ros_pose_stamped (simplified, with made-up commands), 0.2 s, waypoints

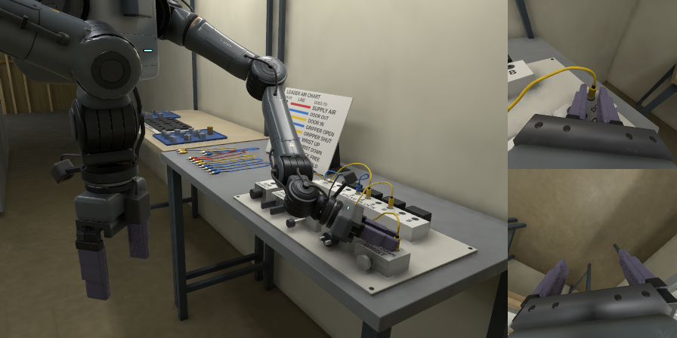R 261 -383 157, 0 0 -100, 0 100 0, 94. L 668 -21 68, 94 -10 -33, -11 -99 0, 22. Base. Camera 549 -805 456, -21 93 -30, 97 23 1
right_pose: {position: {x: 0.2606, y: -0.3831, z: 0.1570}, orientation: {x: 0.000, y: -1.000, z: 0.000, w: 0.000}}
right_gripper: {position: 0.0940}
left_pose: {position: {x: 0.6679, y: -0.0214, z: 0.0684}, orientation: {x: 0.813, y: -0.044, z: 0.579, w: 0.031}}
left_gripper: {position: 0.0218}
base: {forward: 0.0000, left: 0.0000, turn_left: 0.000}

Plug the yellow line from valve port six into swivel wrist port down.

right_pose: {position: {x: 0.2609, y: -0.3834, z: 0.1574}, orientation: {x: 0.000, y: -1.000, z: 0.000, w: 0.000}}
left_pose: {position: {x: 0.6683, y: -0.0212, z: 0.0686}, orientation: {x: 0.815, y: -0.045, z: 0.577, w: 0.030}}
left_gripper: {position: 0.0238}
base: {forward: 0.0000, left: 0.0001, turn_left: 0.000}
